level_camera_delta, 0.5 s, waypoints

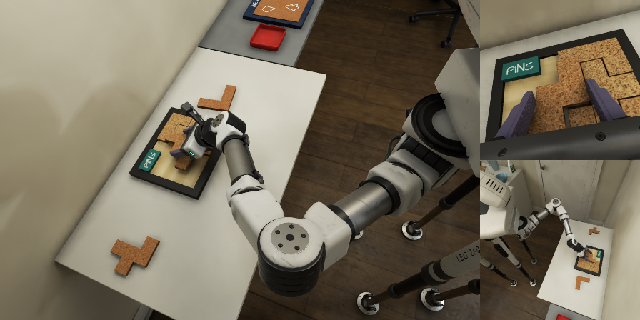R -237 733 497, -71 65 28, 38 0 93, 70. Base. Camera 1589, -8 86 50, 100 9 0

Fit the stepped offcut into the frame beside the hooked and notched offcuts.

R501512501500500500494 B500500500
